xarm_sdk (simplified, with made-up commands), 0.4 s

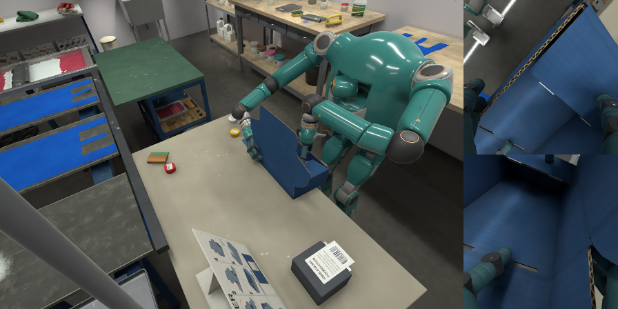R 511 -60 31, 1 88 -48, 92 18 34, 69, tips 0 -43 145, 12 43 147, -12 43 147. L 423 82 77, 10 8 -99, 78 61 13, 126, tips 0 76 145, 12 -74 147, -12 -75 146. Base. Camera 979 591 817, -31 -65 -69, -86 50 -9
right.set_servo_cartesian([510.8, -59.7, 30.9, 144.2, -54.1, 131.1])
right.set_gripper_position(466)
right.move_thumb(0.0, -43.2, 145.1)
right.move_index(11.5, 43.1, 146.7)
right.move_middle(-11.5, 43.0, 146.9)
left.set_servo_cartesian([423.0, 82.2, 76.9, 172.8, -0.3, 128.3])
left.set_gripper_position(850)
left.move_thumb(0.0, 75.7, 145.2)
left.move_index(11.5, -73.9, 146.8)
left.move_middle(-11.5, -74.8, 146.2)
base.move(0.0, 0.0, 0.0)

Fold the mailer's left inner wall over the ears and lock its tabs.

right.set_servo_cartesian([510.5, -60.1, 14.6, 143.7, -52.3, 131.3])
right.set_gripper_position(495)
right.move_thumb(0.0, -50.3, 146.1)
right.move_index(11.5, 35.5, 146.3)
right.move_middle(-11.5, 42.9, 146.9)
left.set_servo_cartesian([424.9, 90.0, 55.3, 188.1, -5.2, 124.3])
left.move_thumb(0.0, 72.4, 146.6)
left.move_index(11.5, -73.7, 146.6)
left.move_middle(-11.5, -72.6, 147.0)
base.move(0.0, 0.2, 0.0)
